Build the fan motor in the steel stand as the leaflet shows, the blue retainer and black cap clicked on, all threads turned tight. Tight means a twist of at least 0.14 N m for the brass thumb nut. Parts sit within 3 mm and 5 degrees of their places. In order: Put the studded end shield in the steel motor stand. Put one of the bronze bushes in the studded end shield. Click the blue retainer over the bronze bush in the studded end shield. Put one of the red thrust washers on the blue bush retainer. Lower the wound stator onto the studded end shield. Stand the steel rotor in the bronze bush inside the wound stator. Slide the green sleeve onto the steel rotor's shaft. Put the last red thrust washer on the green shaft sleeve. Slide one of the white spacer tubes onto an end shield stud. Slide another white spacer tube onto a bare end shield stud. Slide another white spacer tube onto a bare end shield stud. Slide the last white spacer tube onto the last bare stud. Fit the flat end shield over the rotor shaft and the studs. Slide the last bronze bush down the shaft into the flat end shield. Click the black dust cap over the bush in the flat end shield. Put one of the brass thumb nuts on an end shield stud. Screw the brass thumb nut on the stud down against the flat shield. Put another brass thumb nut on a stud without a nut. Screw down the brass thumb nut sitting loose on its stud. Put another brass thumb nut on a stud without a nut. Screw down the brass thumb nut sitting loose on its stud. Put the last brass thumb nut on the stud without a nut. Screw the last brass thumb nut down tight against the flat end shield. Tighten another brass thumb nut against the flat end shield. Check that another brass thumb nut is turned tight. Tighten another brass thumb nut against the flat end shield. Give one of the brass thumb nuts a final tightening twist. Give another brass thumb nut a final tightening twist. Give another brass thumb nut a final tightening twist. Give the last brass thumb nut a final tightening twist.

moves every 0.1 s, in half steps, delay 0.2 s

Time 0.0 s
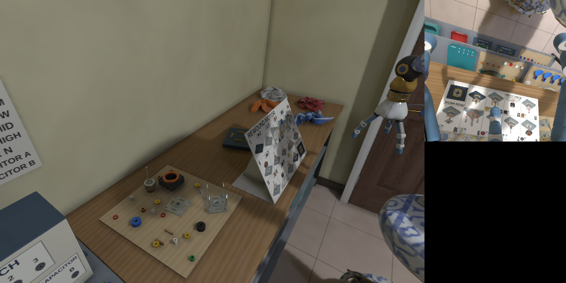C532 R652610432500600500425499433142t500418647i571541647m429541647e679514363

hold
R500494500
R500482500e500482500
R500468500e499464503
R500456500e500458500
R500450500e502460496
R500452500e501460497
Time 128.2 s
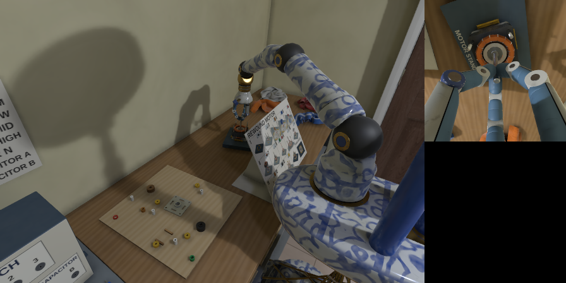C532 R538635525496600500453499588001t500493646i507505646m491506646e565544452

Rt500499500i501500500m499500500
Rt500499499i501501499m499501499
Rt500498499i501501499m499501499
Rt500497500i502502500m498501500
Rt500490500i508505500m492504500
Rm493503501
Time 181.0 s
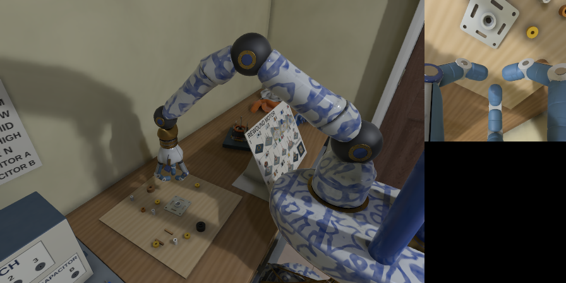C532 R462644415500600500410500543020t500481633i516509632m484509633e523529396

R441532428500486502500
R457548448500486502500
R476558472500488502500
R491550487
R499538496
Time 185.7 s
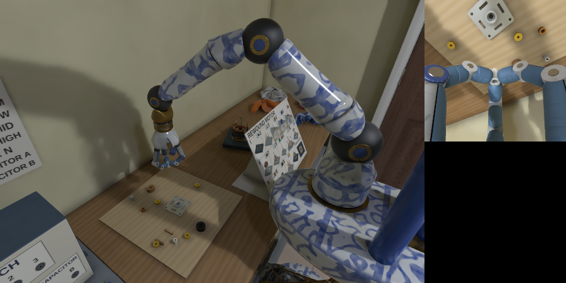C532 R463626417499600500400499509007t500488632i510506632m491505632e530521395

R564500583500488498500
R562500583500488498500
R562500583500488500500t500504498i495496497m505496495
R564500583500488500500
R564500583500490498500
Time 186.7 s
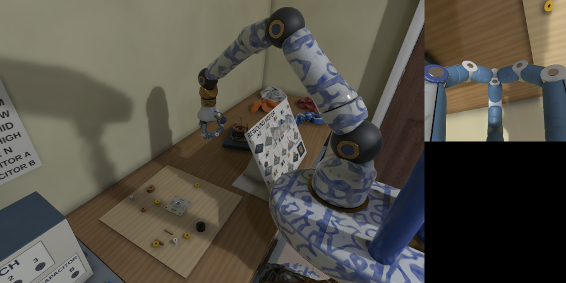C532 R499626464500600500401500485007t500488632i510505632m491505632e548518418

R565498581500490500500
R564498585502490500500
R564500585502488500500
R562500583500488498500
R562500583500488498500
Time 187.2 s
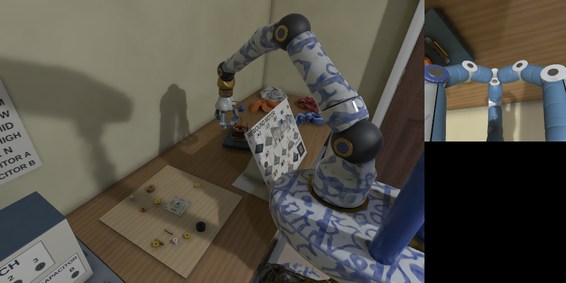C532 R516626488500600500403500475007t500488632i510505632m491505632e557522430

R564500583502488500500
R564500583502488500500
R562502583502490500500
R560506582502490500500
R559512578500488500500
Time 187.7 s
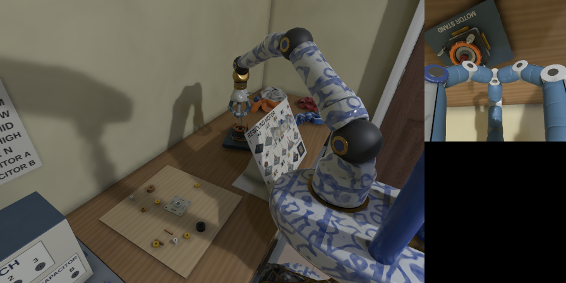C532 R534626511500600499407500463007t500488632i510505632m491505632e566533443

R546532558500490498500
R526550535502492499500t500505497m504495497
R512550517
R502538507502498500500
R500520502502498500500
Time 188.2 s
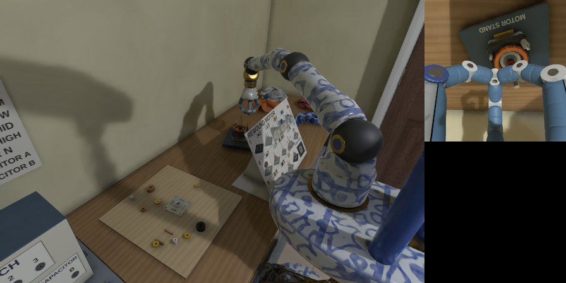C532 R548633529500600499411500454007t500488632i510505632m491505632e571553453

hold
hold
R496504499
R494510501
R496512501
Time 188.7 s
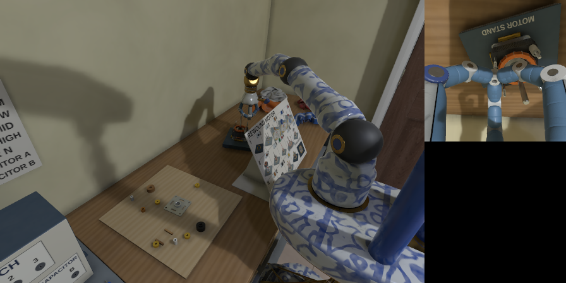C532 R548638530500600500412500453007t500488632i510505632m490505632e571556454

R498512501
R500510500
R500510500
R500510500
R500510500
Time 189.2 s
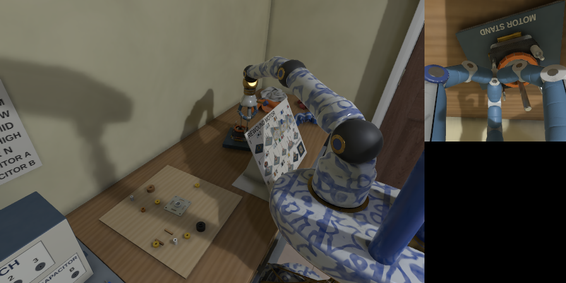C532 R547641530500600500412500453007t500488632i510505632m490505632e571558455

R500512500m506497496
R500516500
R500522500
R500526500
R500524500
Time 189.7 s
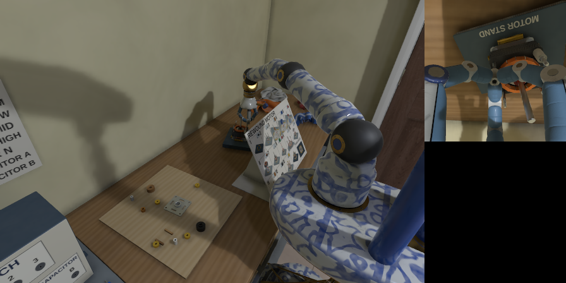C532 R547645530500600500412500453007t500488632i510505632m490505632e570560455

R500518500
R500508500
R500504500
hold
hold
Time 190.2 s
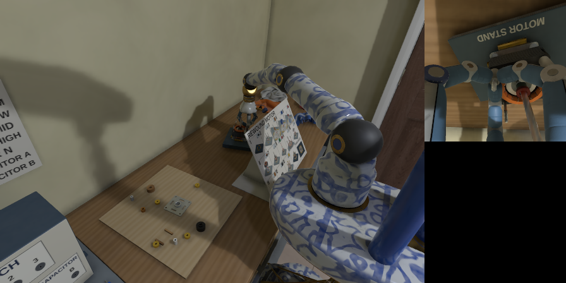C532 R547650530500600500412500453007t500488632i510505632m490505632e570563456

hold
Rt500502498i498498498m502498498
Rt500500499i499500500m501500500
Rt500499500i501500500m499500500
Rt500498500i501501500m499501500
Rt500498500i502501500m498501500
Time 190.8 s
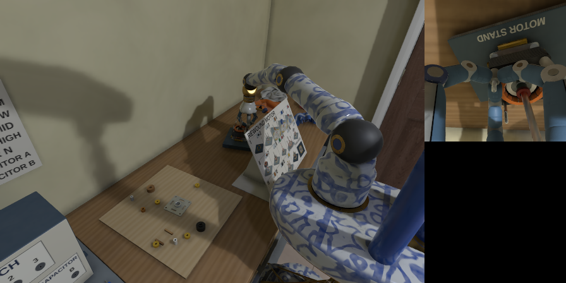C532 R547651530500600500412500453008t500487632i511505632m490505632e570564456

Rt500497500i503501500m497501500
Ri502501500m498501500
Ri502501500m497502500
Ri501501500
Ri501501500
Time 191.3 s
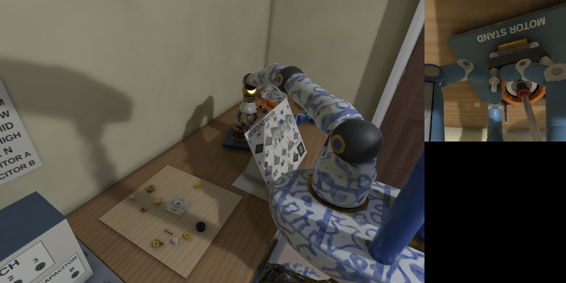C532 R547651530500600500412500453015t500484632i513507632m487507633e570563456

hold
hold
R500476498t500498500i501501500m499501500
R500450498
R499426496i501501500m499501500
R496412493
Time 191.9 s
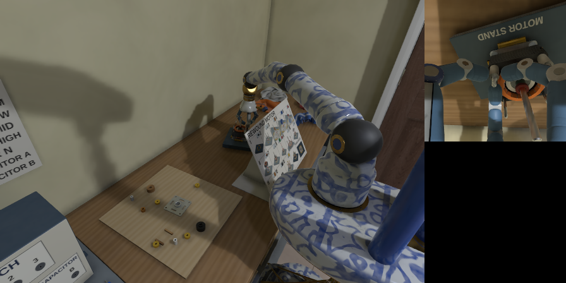C532 R547647530500600500412500453019t500482632i515508632m485509633e570562456

R488410474498506500500
R478416454498510500500
R467436430500512500500
R461460414500516500500
R457480405498516501500
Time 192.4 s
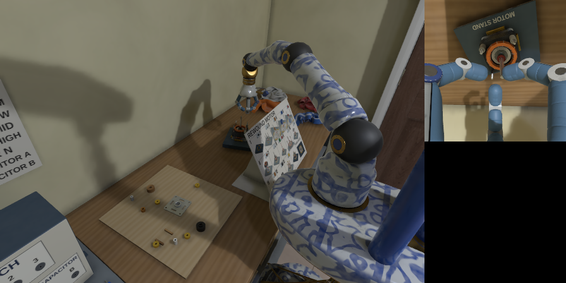C532 R544624523500600501409500458021t500481632i516509632m484509633e570543450

R455494405498514501500
R454500402498514500500
R452500400498516500500
R454500402498516500500
R454500402498516500500
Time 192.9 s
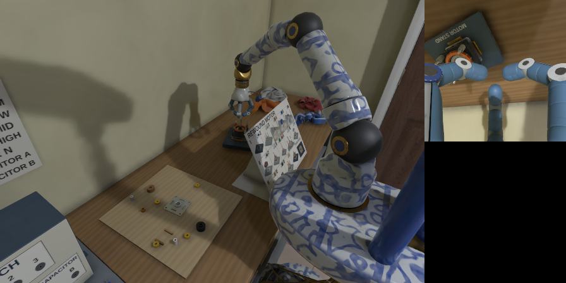C532 R531621496500600501404500471021t500481632i516509632m484509633e567521434

R455500405498516501500
R456500403498514501500
R454498402498514500500
R453498404498516500500
R455500405498516500500
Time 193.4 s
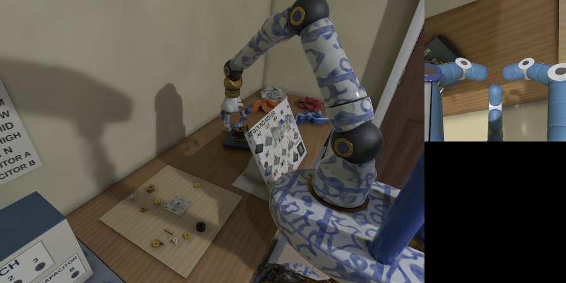C532 R519621469500600501401500486021t500481632i516509632m484509633e562511419

R456500403498514500500
R454500402498514500500
R453500404498514501500
R455500405500514502500
R456498403500516500500
